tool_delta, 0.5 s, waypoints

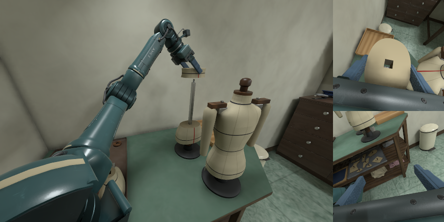R 428 421 -100, -12 42 90, 99 9 9, 110. L 129 32 580, 67 70 26, 36 0 -93, 85. Base. Head 44 23. Camera 1231, 0 39 92, 100 0 0

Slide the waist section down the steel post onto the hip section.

R500500500 L371504633501500499490 B500500500
